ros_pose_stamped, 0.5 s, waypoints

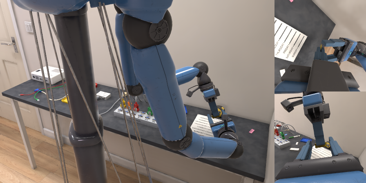R 469 120 986, 14 99 4, 92 -14 36, 58. L 472 135 987, 27 -43 -86, -27 -89 36, 2. Base. Camera -15 -760 1610, 11 88 -46, 99 -14 -2
right_pose: {position: {x: 0.4694, y: 0.1195, z: 0.9861}, orientation: {x: -0.431, y: -0.544, z: -0.621, w: 0.365}}
right_gripper: {position: 0.0579}
left_pose: {position: {x: 0.4720, y: 0.1354, z: 0.9875}, orientation: {x: 0.959, y: -0.108, z: 0.163, w: 0.207}}
left_gripper: {position: 0.0019}
base: {forward: 0.0000, left: 0.0000, turn_left: 0.000}

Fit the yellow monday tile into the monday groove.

right_pose: {position: {x: 0.4486, y: 0.0793, z: 0.9798}, orientation: {x: -0.423, y: -0.578, z: -0.596, w: 0.363}}
left_pose: {position: {x: 0.4864, y: 0.1527, z: 0.9724}, orientation: {x: 0.966, y: -0.120, z: 0.159, w: 0.163}}
left_gripper: {position: 0.0000}
base: {forward: -0.0001, left: 0.0001, turn_left: 0.000}
